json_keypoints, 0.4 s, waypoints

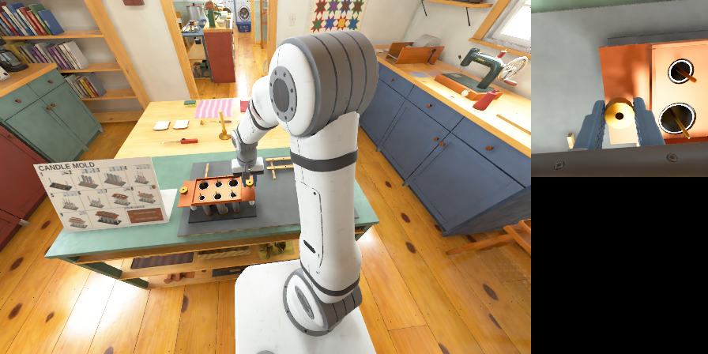R 463 148 173, 0 0 -100, 0 100 0, 29. Base. Head -7 49. Camera 1 140 739, 65 -8 -75, -12 -99 0
{"arm": {"points": [463.2, 148.2, 293.0, 463.2, 123.4, 173.1, 463.3, 172.6, 173.0]}, "base": [0.0, 0.0, 0.000], "head": [-0.122, 0.855]}

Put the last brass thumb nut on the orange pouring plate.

{"arm": {"points": [462.8, 147.6, 285.8, 463.4, 128.8, 165.7, 463.4, 167.3, 165.9]}, "base": [0.1, 0.0, 0.000], "head": [-0.120, 0.855]}
